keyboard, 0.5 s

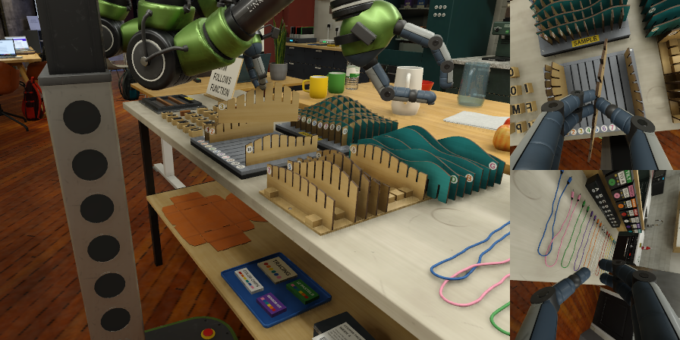R 244 94 552, 74 59 -32, 54 -81 -23, 12, tips 0 -15 145, 12 14 147, -12 14 147. L 16 176 1090, 27 94 22, 26 15 -95, 0, tips 0 9 144, 12 -6 146, -12 -6 146. Base. Camera 381, 0 36 93, 100 1 0

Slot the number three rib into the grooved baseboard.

L> a28 f43 w62 q12
